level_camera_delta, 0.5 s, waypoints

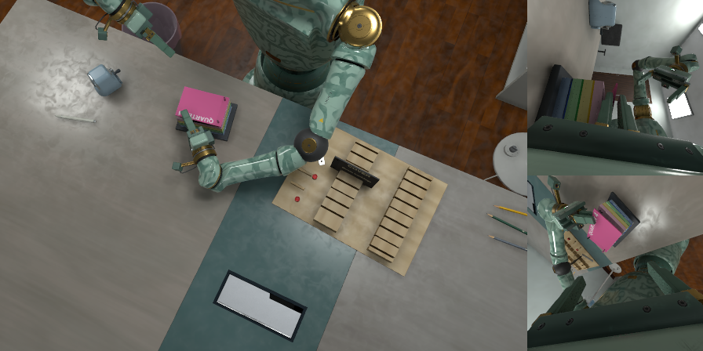R -297 1005 647, 58 77 -27, -46 58 68, 110. L -257 1141 499, -44 -2 90, 12 -99 4, 10. Base. Camera 1991, -2 96 26, 100 2 0

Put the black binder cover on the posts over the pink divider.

R500500498500500500500 L551483445498477472501 B500500500
